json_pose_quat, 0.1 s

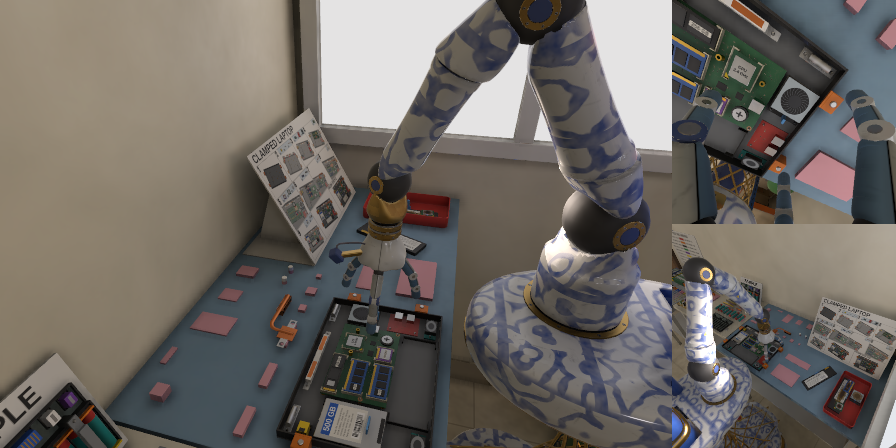R 395 -4 857, 3 3 -100, 3 -100 -3, 142, tips 0 -82 146, 71 41 147, -71 41 147. Base. Camera 303 649 1401, 23 -84 -50, -97 -26 0
{"arm": {"position": [0.395, -0.004, 0.857], "rotation": [0.017, -1.000, -0.016, -0.013], "gripper": 0.142, "thumb": [0.000, -0.082, 0.146], "index": [0.071, 0.041, 0.147], "middle": [-0.071, 0.041, 0.147]}, "base": [0.000, 0.000, 0.000]}

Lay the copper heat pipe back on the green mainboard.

{"arm": {"position": [0.397, -0.003, 0.859], "rotation": [0.015, -0.999, -0.029, -0.017], "thumb": [0.000, -0.081, 0.146], "index": [0.071, 0.041, 0.146], "middle": [-0.070, 0.041, 0.147]}}
